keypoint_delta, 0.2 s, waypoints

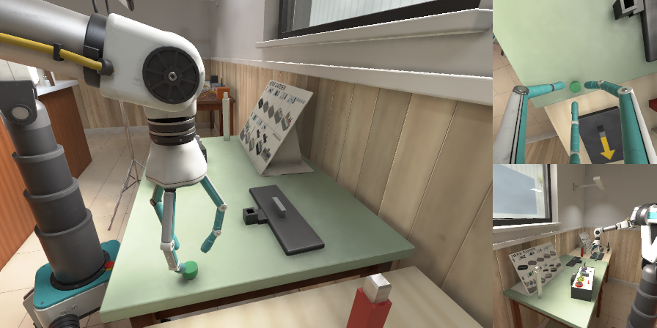R -98 306 313, 0 100 0, 82 0 -57, 46, tips 0 -30 199, 25 15 199, -26 15 199. Base. Camera 362, 0 41 91, 100 -1 0

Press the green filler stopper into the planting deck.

R500501501504500496497500501t500500500i500500500m500500500 B500500500
